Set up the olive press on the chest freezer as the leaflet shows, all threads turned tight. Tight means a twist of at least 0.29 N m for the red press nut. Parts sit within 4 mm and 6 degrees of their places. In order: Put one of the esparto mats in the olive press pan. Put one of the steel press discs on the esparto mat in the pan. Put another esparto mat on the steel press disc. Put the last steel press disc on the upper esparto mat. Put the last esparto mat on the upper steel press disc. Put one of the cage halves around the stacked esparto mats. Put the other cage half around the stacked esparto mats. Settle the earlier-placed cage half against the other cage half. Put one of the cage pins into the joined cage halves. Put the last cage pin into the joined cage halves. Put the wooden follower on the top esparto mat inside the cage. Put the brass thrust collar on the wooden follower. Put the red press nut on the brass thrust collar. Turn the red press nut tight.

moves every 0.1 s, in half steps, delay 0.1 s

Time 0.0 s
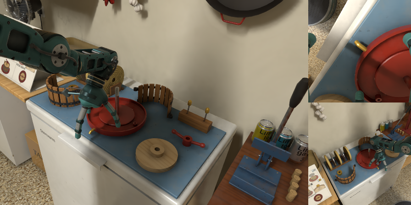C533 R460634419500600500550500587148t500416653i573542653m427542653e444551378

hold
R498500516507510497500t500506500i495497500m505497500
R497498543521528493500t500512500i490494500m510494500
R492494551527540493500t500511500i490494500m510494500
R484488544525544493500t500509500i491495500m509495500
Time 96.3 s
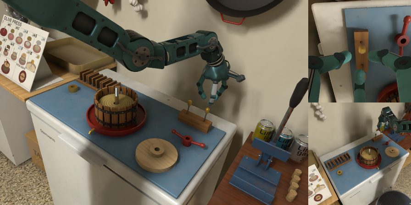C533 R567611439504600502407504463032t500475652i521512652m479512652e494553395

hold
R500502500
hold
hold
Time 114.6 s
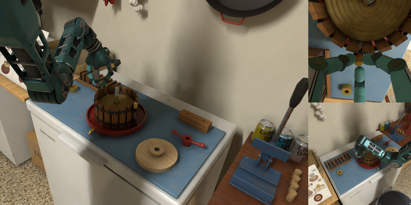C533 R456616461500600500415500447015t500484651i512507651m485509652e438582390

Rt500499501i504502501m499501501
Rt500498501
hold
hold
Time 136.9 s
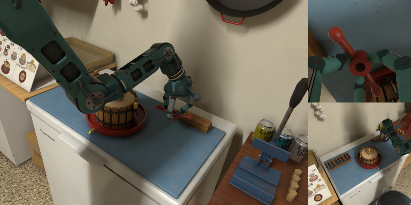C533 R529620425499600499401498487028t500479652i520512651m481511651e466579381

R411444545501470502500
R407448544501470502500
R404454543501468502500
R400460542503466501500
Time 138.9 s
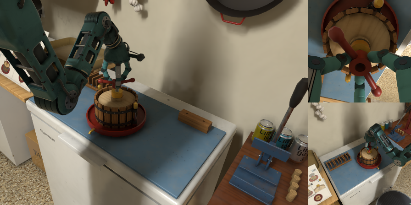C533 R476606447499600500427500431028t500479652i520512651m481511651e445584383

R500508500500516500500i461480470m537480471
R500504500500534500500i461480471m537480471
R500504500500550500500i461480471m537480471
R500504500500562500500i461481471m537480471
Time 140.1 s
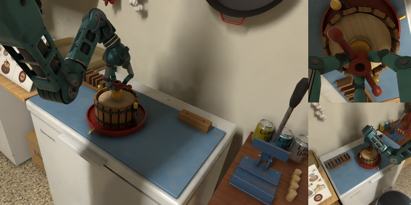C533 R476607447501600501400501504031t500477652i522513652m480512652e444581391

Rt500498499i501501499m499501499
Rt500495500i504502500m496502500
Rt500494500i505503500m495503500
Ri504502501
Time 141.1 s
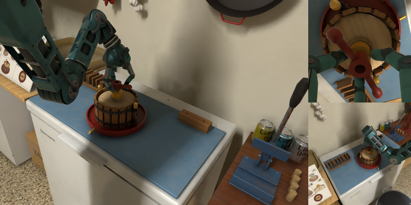C533 R476608447501600501400501504044t500470653i526515653m474515652e444581391

R500460500500490500500
R500462500500474500500t500506500i495497500m504498501
R499474498498458501500t500506500i495497500m505497500
R499482496498450501500t500505500i495497500m505497500
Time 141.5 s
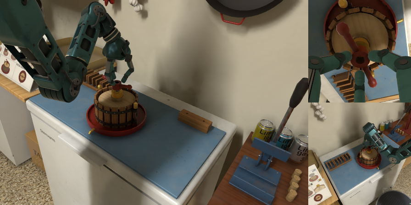C533 R476601447500600501401500490033t500477653i522512653m477513653e445580392

R493484492500448500500t500506500i495497500m506497500
R481490479500450500500t500506500i495497500m505497500
R470498465500454500500t500506500i495497500m506497500
R465506463500460500500t500506499i494497499m506497499
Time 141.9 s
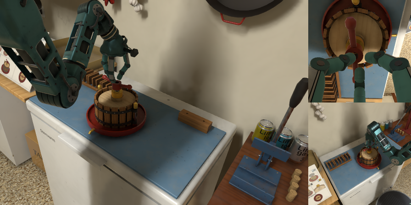C533 R474598444500600500411500454019t500484653i516509653m483510653e444582388

R466514471501466502500i494497499m506497499
R476526491499478503500t500501500i497499499m503498499
R486532509t500507496i490494494m510494494
R489524526t500501500i499499500m501499500
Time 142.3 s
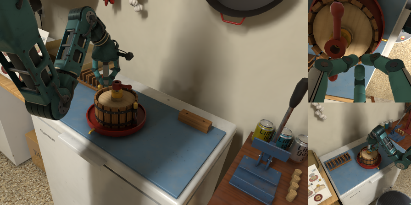C533 R467602439500600500423500436007t500489652i510506652m489506652e441586379

R488508542t500505498i493496497m507496497
R495500558t500507497i491495495m509495495
R509500568t500499502i502501502m499501502
R538500568502500499500t500499501i499499500m501500500
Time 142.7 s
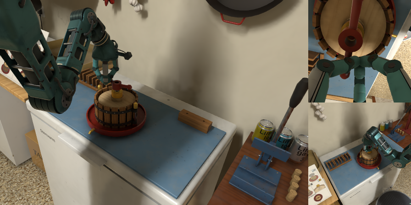C533 R466604449500600499423499436000t500493651i507504650m493504650e441584383

R567502554t500502499i496498498m503498498
R588502519t500498501i501501501m499500501
R590502480t500497501
R569502440
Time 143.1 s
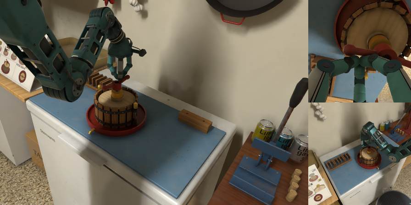C533 R480604457499600500423499436002t500491652i507504652m492505652e447580392

R539500417
R495502409
R460504414i505503502
R428504445
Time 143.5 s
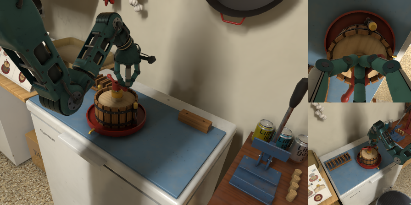C533 R485604441500600501423500436003t500489652i507504652m491505653e449583382

R410504480
R411504524i499500500
R428502558
R460506580t500501500m494503502
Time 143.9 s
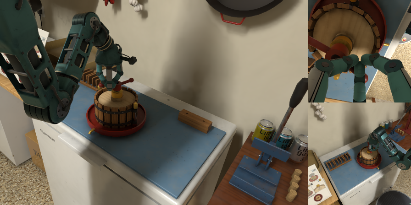C533 R469604440501600501423501437002t500489653i510506653m497502650e442586376

R494506592m495503502
R540500580m498501500
R574500554
R592502513t500498501m501500500
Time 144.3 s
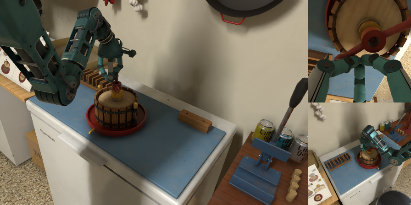C533 R471605457500600500423500436003t500492652i509505653m490506652e443582389

R590500474t500497501
R566500435
R531500413i501501500
R488502409
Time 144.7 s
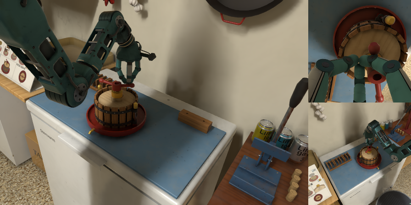C533 R487605449499600500423499436002t500489652i506503651m491505653e450581388

R458506419i506504503
R429510447t500501500i507504503
R413504483i502501501
R415502529
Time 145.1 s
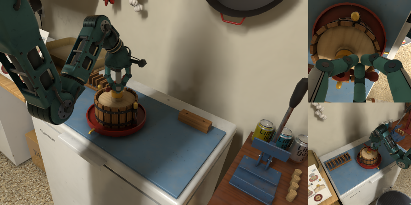C533 R477605436500600501423500436004t500489653i510506653m493504652e444586375

R432502563i499499499
R466506584m494503503
R502506592
R542500573m499501500
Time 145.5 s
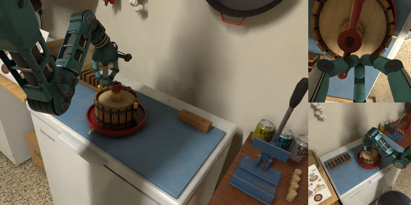C533 R466606449500600500423500436004t500491652i509505652m491505653e441584382

R566500544
R567500514
R553500496t500497501
R529500493
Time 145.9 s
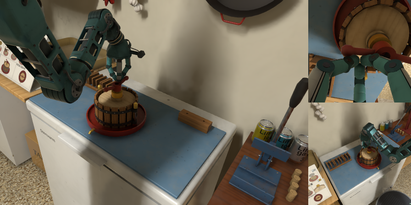C533 R478606457499600500423499436004t500490652i508505652m491505652e446580391

Rt500499500i501500501
R500500500t500501500
Rt500501500
hold
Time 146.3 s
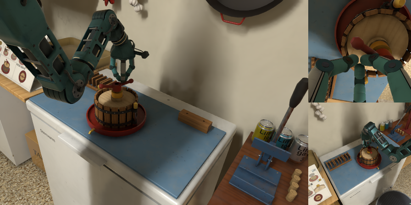C533 R480606457500600500423500436004t500489653i509505652m491505652e448580391

hold
R499502498
hold
hold
R516502491i502501501
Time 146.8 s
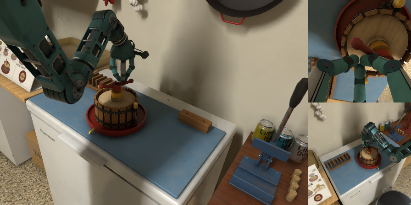C533 R480606457500600500423500436004t500490653i508505652m491505652e448580391

R531502480
R539502458
R534502441i503502502
R510502426i504502502
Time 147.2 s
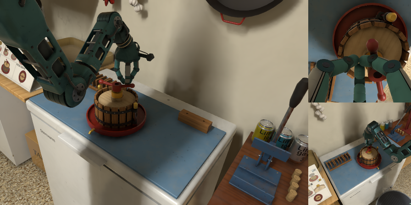C533 R486606451500600500423500436003t500490653i507504652m491505652e449581388

R481502420i505503502
R453506431i508504503
R428506458i504502502
R415504497i499500500
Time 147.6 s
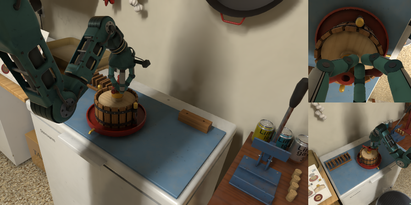C533 R480606436500600501423500437005t500490653i511506653m492505652e445586377

R418502532i498499499
R440504563m497502502
R467508580
R502506587
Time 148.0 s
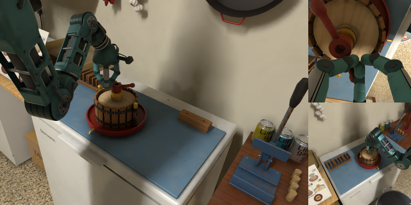C533 R466606444500600500423500437004t500490653i510506653m492504652e441586378

R541500577m499500500
R571500547
R586500515t500498501
R583500476t500497501
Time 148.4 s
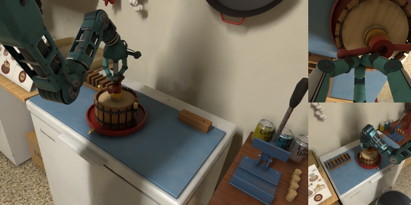C533 R476607457499600499423499436003t500492652i509505652m491505652e445581390

R569502445
R534502422
R501502416
R472504425t500501500i505503502
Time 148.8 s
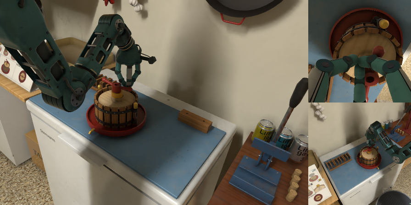C533 R487606446500600501423500436002t500489653i505503651m490506652e449582385

R453504444
R446502469
R449502491i500500501
R466502500i499500500
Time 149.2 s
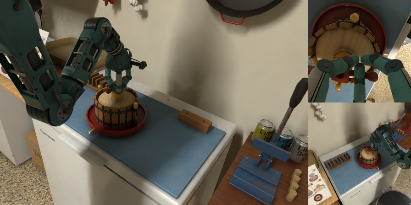C533 R478607436500600501423500436004t500490653i510506653m492504651e444586374

Rm498501502
hold
hold
Rm497502502
